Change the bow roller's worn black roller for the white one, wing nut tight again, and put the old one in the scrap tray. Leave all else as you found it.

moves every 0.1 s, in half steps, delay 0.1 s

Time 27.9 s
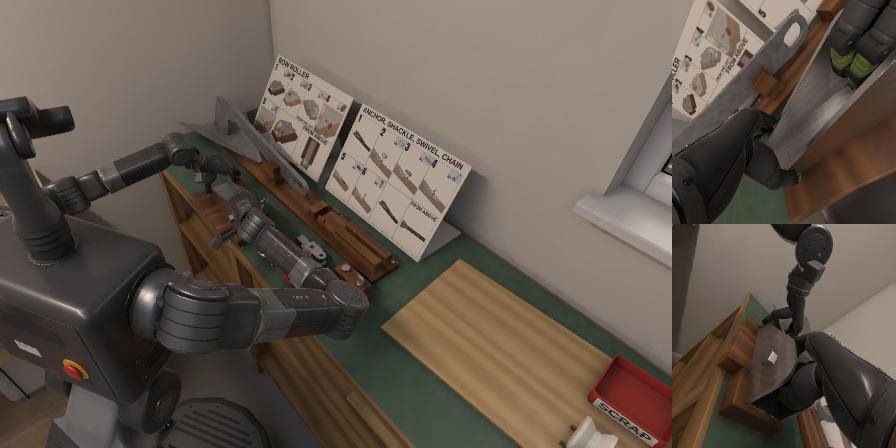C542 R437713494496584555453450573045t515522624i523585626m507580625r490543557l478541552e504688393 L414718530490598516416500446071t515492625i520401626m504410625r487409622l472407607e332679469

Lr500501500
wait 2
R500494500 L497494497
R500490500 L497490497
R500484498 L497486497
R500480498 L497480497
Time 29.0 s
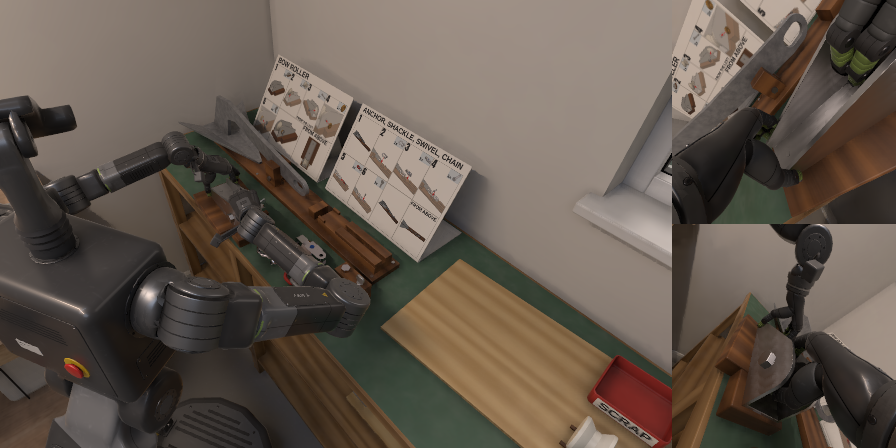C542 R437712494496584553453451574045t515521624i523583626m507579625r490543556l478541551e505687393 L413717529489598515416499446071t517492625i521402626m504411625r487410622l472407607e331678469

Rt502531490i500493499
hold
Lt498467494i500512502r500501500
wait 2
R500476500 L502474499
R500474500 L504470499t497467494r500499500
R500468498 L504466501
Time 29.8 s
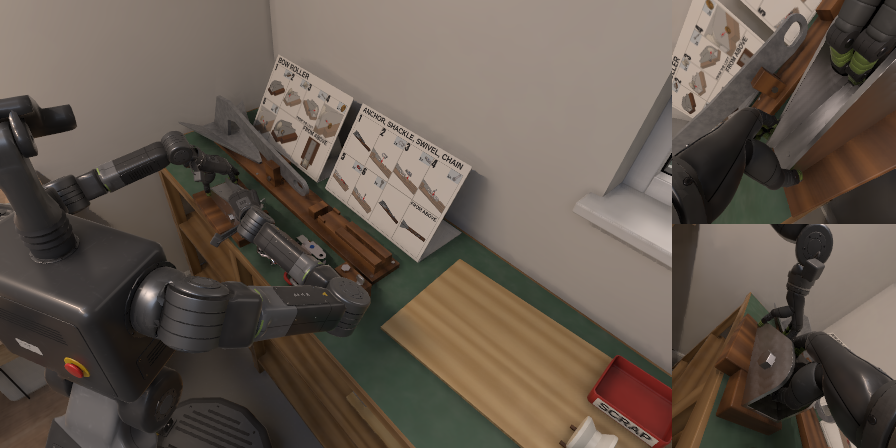C542 R437712494496584553453451574045t515521625i523582625m507579625r490543556l478541551e505686393 L413717529489598515416498445071t517492625i521402626m504411625r487410622l472407607e331678469

R500464498 L504464499
R499462498 L500464498
R499460498 L500464498i500511502r500501500
R499460498 L500464498
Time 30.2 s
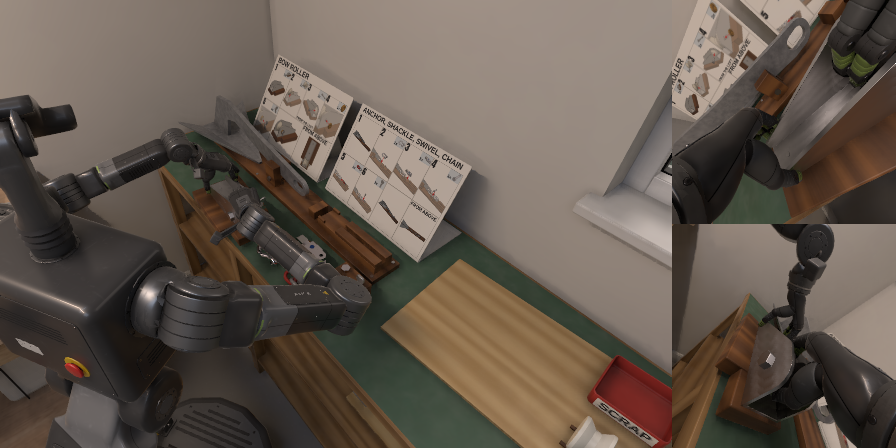C542 R437710494496584553453451574045t515521625i523582625m507579625r490543556l478541551e505685394 L413714530489598515416499445071t516492625i522402627m504411625r487409622l472407607e331677470

R500464498 L501458496
R499460496 L501464496
R499464496 L503470497
Rt503532490i499491500
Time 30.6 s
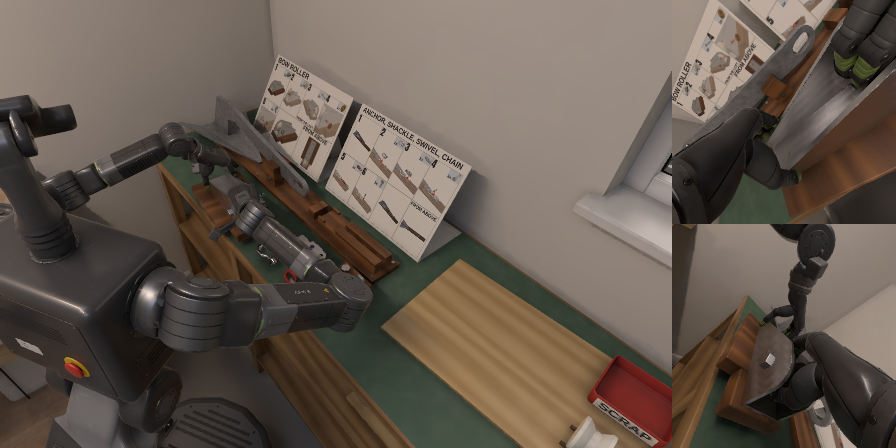C542 R436706494496584554453451573045t516521625i523582625m507578625r490543556l478541551e506684394 L413710530489598515416499445071t516492625i522402627m504411625r487410622l472407607e331676470

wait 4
R501486494
R501486494
hold
Rt501532489i500492499
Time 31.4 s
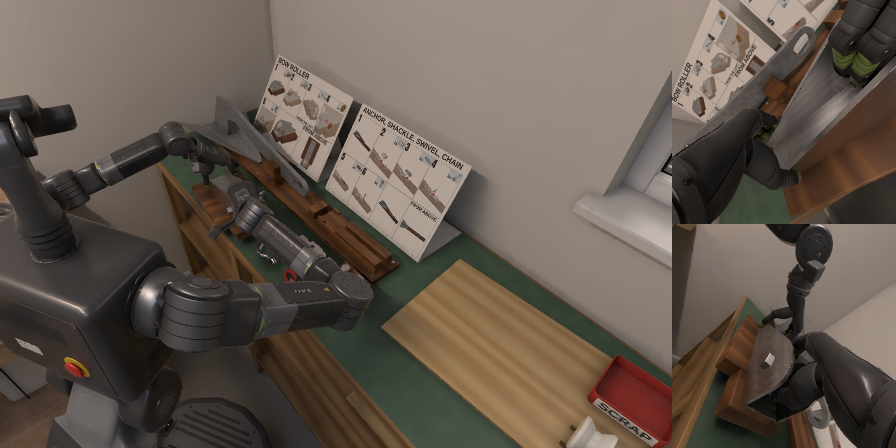C542 R436705494496584554453450573045t516520625i522581626m507578625r490543556l478541551e506683394 L414709530490598515416500445071t515492625i522402627m504410625r487410622l472407607e331676470

R501484494 L499484494
R501482494 L499482494
R501476494500500500500 L497476495
R499470494 L497470495502500500500
R499464494 L496464493i499510502m501505500r500499500
R501460494502498500500 L496460493502500499500e496484507
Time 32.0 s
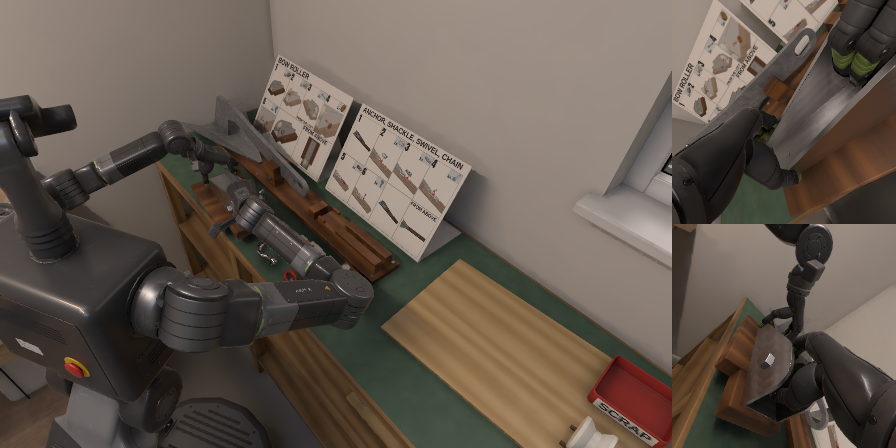C542 R436703494496584554452451573045t516520625i522581626m507578625r490543556l478541551e507682395 L413707530489598516417499445071t515492625i522402627m504410625r487410622l472407607e331674471

R501456494 L496456493500498498500e496482507
R501454494500498500500 L498452493m500506500r500502500e501482506
R501452494500498502500 L498450493500498498500e501482506
R501450494500498500500 L496450493e501482506
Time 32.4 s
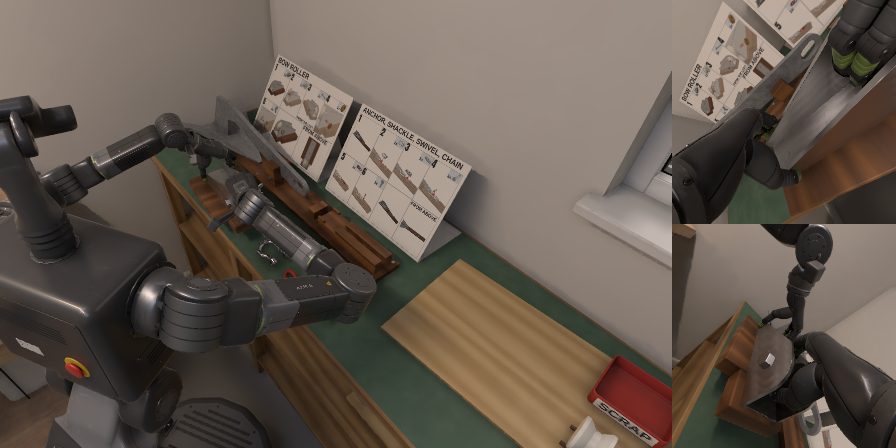C542 R436696494495584554451451572045t516520625i522581626m507578625r490543556l478541551e508677397 L412701529489598515417500444071t515492625i521402627m505410626r487409622l472407607e330671472

R501450494500498500500 L496450493500498500500t499468494m500507499r501500500e501482506
R501448494500498500500 L496448493502498499500e502482507
R503452495500498500500 L498452491502498499500e501484504
R501454494502498500500 L498454493r500502500e503484505
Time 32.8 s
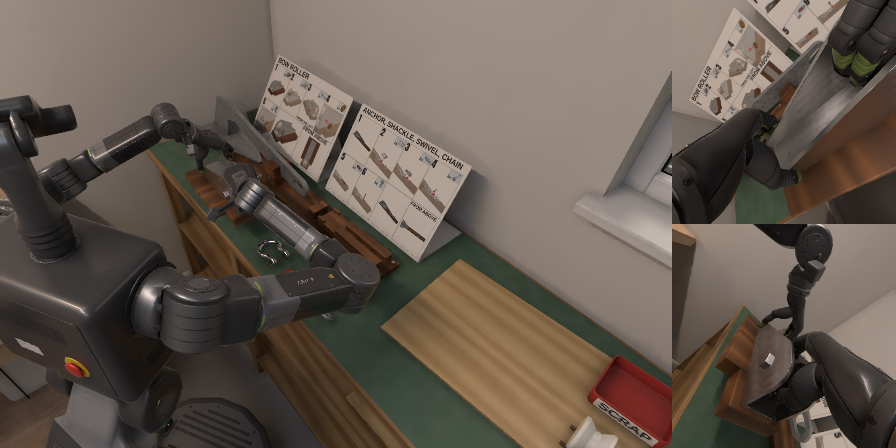C542 R436690494494584554449451571045t516520625i522581626m507578625r490543556l478541551e509673398 L412694529489598515419500442071t515492625i521402627m505410626r488409622l472407607e330669473

R501458494502498500500 L498456493500498500500e503484505
R501464494 L498464493e503486505
R501468494 L498468493r499500500e501490502
R501474494500500502500 L498472493e500492502
